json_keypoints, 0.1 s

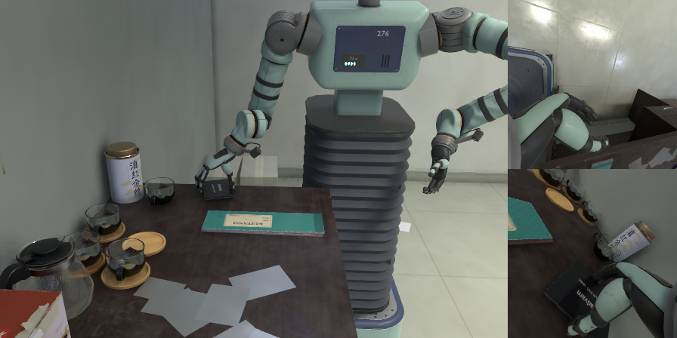R 303 -414 14, 0 -2 -100, 27 -96 2, 73, tips 12 -4 104, 18 80 105, 3 81 105. L 362 140 78, 82 -57 -7, 6 -4 100, 31, tips 13 -18 105, 18 -61 106, 4 -61 106. Camera 1422 -229 551, -92 -7 -39, -7 100 0
{"right": {"points": [302.5, -412.2, 133.8, 290.3, -369.6, 13.1, 315.3, -458.7, 14.6], "thumb": [12.4, -4.4, 104.3], "index": [18.3, 80.1, 105.4], "middle": [3.1, 81.4, 105.0]}, "left": {"points": [263.3, 208.5, 86.2, 363.2, 139.3, 102.9, 360.2, 141.4, 52.5], "thumb": [12.5, -17.7, 104.7], "index": [17.9, -60.7, 105.7], "middle": [3.6, -60.9, 105.8]}}

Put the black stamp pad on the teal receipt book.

{"right": {"points": [302.3, -412.5, 148.4, 292.3, -377.1, 27.7, 313.2, -451.8, 29.0], "thumb": [13.9, 24.7, 104.8], "index": [17.7, 60.4, 105.7], "middle": [3.1, 74.0, 105.6]}, "left": {"points": [263.3, 208.3, 86.3, 363.2, 139.2, 103.0, 360.3, 141.2, 52.8], "thumb": [12.6, -17.4, 104.7]}}
